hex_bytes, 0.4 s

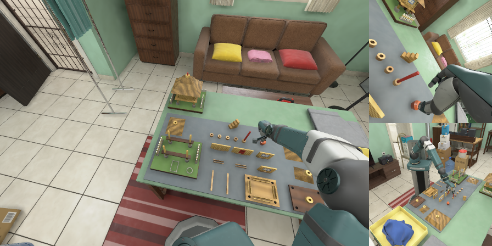R 420 673 403, 26 96 1, 7 -3 100, 27, tips 15 17 125, 15 76 126, 6 43 74. Base. Head 72 54. Camera 803, 0 81 58, 100 0 0

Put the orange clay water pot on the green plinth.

69A870B2A841722773B6E800800800800800800800800800800800800800800
